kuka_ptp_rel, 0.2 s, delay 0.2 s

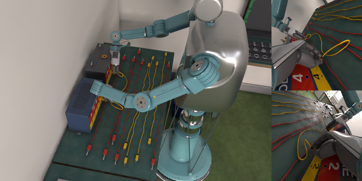R joints 51 15 -37 41 74 -76 -98, 525 -164 828, 9 1 -100, -15 99 0, 4, tips 18 39 123, 27 58 126, 8 59 127. L joints 49 9 -41 47 70 -69 -90, 522 79 826, 15 -2 -99, 16 99 1, 4, tips 18 -39 124, 27 -58 125, 7 -59 126. Torso joints 384. Base. Camera 182 1093 2048, 11 -67 -73, -98 -19 3

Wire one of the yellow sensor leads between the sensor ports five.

R: PTP_REL {A1 -1.64, A2 1.11, A3 -0.14, A4 3.93, A5 -0.17, A6 -0.67, A7 2.05}
R: GRIP(0.0)
R: SET_index({index_x 0.4, index_y -1.7, index_z -0.4})
R: SET_middle({middle_x 0.0, middle_y -1.5, middle_z -1.1})
L: PTP_REL {A1 -1.09, A2 0.80, A3 -0.14, A4 2.62, A5 -0.14, A6 -0.44, A7 0.99}
L: GRIP(0.0)
SET_base({forward 0.3, left 0.0, turn_left 0.01})
